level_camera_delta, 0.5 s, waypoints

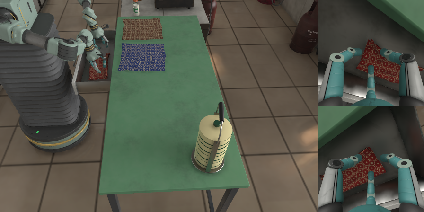R -385 1080 1317, 23 97 -3, -81 17 -56, 50, tips 0 -33 147, 29 16 147, -28 17 147. L -402 1080 1580, 23 97 5, 87 -18 -46, 50, tips 0 33 146, 29 -16 147, -28 -16 147. Base. Camera 1847, 1 74 67, 100 -1 0

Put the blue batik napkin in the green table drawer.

R499443500500500500501t500500500i500501500m500500500 L499442501500500500501t500500500i500500500m500499500 B500500500
